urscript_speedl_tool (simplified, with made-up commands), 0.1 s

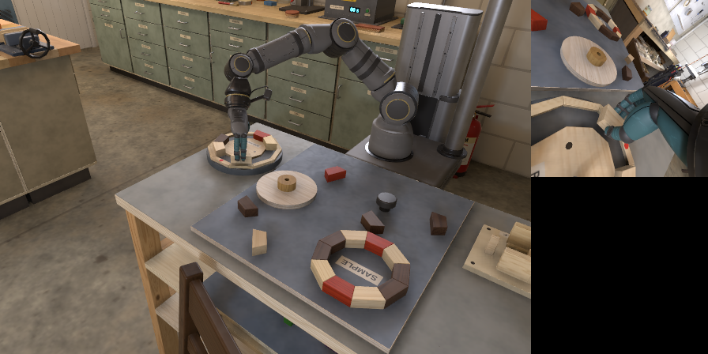R -53 485 849, 0 100 0, -2 0 -100, 23, tips 13 20 104, 17 56 105, 3 56 105. Base. Camera 535, 1 55 84, 100 -1 0

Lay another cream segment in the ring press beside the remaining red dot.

speedl(in_tool([0.001, -0.019, 0.011, 0.00, 0.00, 0.00]), a=5)
rq_move(231)
set_thumb([0.000, 0.000, 0.000])
set_index([0.000, 0.000, 0.000])
set_middle([0.000, 0.000, 0.000])
set_base([0.000, 0.000, 0.00])
